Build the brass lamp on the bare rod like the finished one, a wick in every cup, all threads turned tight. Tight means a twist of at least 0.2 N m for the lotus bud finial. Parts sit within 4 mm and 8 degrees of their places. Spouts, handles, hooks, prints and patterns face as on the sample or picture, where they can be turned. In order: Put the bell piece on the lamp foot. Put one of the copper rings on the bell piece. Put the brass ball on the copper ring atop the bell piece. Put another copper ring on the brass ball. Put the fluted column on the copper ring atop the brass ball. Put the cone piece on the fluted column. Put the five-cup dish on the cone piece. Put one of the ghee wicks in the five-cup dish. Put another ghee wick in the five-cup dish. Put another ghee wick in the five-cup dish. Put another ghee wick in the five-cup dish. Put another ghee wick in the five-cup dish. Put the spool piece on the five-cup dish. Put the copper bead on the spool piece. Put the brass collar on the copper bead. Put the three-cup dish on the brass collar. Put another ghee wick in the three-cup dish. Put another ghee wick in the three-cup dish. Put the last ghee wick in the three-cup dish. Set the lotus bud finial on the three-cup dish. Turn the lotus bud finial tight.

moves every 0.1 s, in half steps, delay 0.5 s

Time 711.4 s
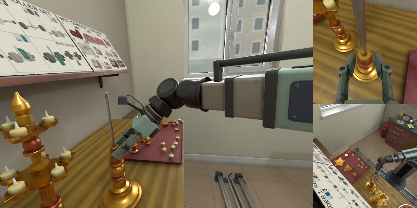C514 R467551347426567488484500599043e527512336

R539530643
R537532645
R539532645
R539530645
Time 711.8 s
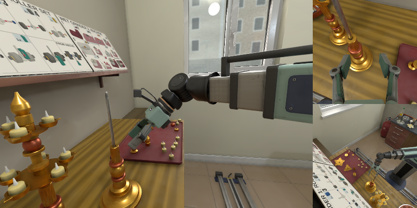C514 R476551360426567488483500599062e534512348

R539528643
R536528641
R536530639
R538530641
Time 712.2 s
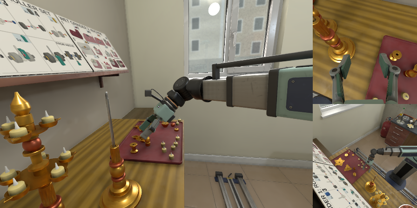C514 R482556383426567488483500599062e537516369

R538530641
R539530643
R537530643
R537530645
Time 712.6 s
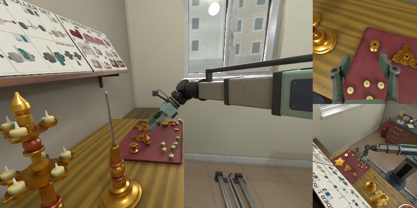C514 R488560406426567488483500599062e541520391

R539530645
R539530645
R539530643
R538532639
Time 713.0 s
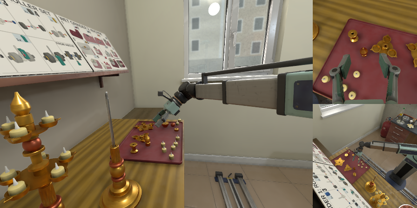C514 R494565429426567488483500599062e545525413

R534534632
R530538616
R526538597
R518534568
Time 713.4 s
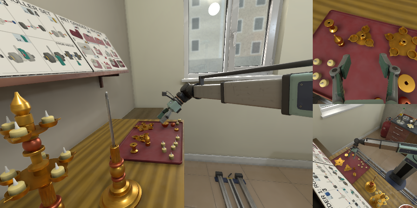C514 R500570453426567488483500599062e550529436

R512526542
R505516519
hold
hold
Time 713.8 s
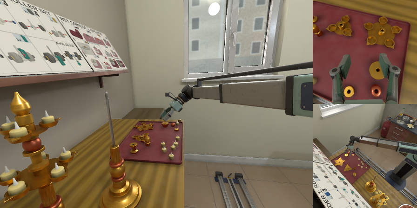C514 R505576473427567488483500599062e553534456

hold
R500512500
R500526500
R498542500
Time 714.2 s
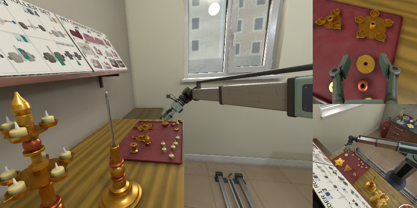C514 R507579478427567488483500599062e555537461

R498550500
R498542500
R500530500
R500518500
hold
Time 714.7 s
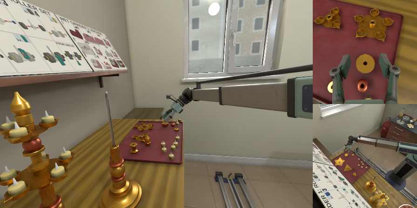C514 R507582478427567488484500599062e555540461

hold
R500500500500500500476
hold
hold
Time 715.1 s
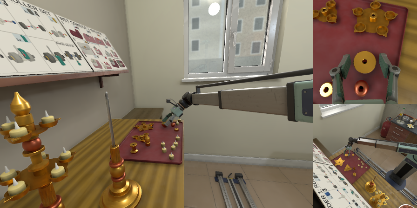C514 R507588478427567488484500599062e554546461

hold
hold
hold
hold
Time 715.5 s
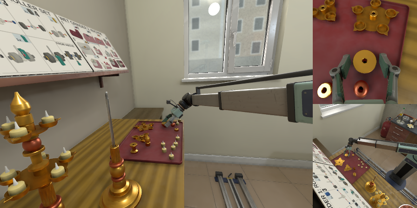C514 R507589478427567488484500599062e554546461

hold
R500492498
R499482496
R494462483
R489442464
R479426437
R471418414
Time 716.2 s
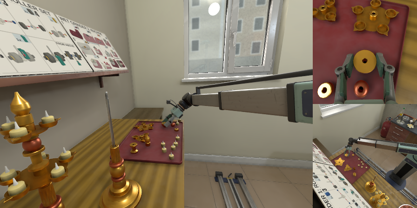C514 R507589478427567488484500599048e554546461

R467416397
R464416387
R462416384
R462418384
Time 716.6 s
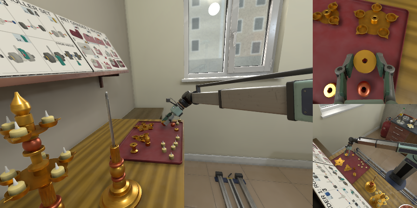C514 R505583475427567488484500599048e553539456

R462418384
R462416384
R462416384
R462416384
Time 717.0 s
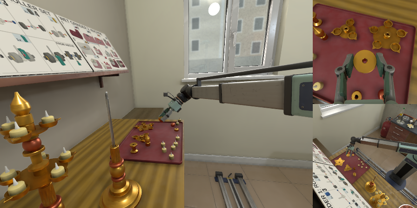C514 R500569458427567488484500599048e549527439

R462418384
R461418382
R461418382
R462418384
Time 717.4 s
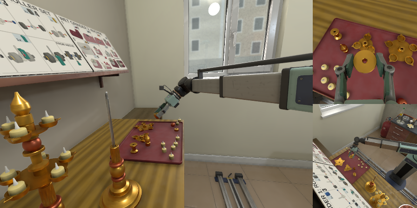C514 R494556440427567488484500599048e544515421

R462418384
R462418384
R462416384
R462418384
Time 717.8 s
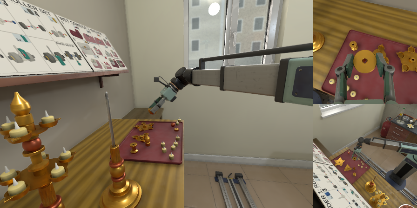C514 R487543421427567488484500599048e539504402

R462416384
R462416384
R462418384
R462418384
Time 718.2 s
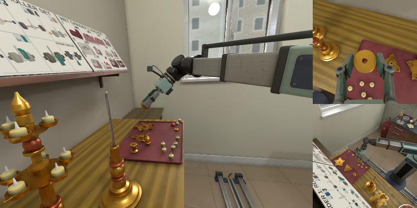C514 R481530402427567488484500599048e534492385

R462418384
R462418384
R462430386
R463446390
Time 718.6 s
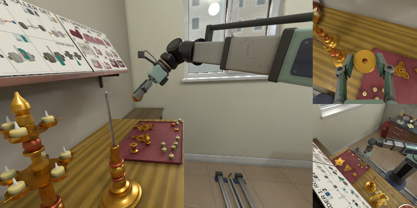C514 R475516383427567488484500599048e530481367

R468472401
R471494416
R481508441
R489510464
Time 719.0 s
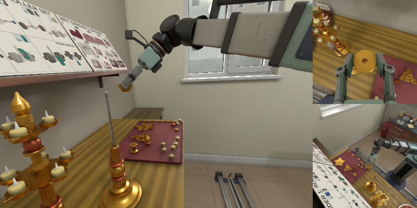C514 R468503364427567488484500599048e526471351

R496508483
hold
hold
hold
